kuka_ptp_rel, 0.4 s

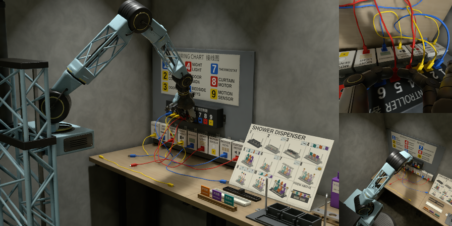R joints 36 39 35 103 3 21 -99, 825 -39 229, 42 30 -86, 3 94 34, 8, tips 0 -18 156, 30 126 156, 0 14 159, -30 127 155. Torso joints 511. Base. Camera -884 -1632 700, 69 70 -18, 71 -70 0

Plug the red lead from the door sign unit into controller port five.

PTP_REL {A1 -0.24, A2 0.49, A3 -0.10, A4 -0.77, A5 -0.15, A6 0.25, A7 -0.06}
GRIP(0.0)
SET_ring({ring_x 0.0, ring_y -2.6, ring_z 1.3})
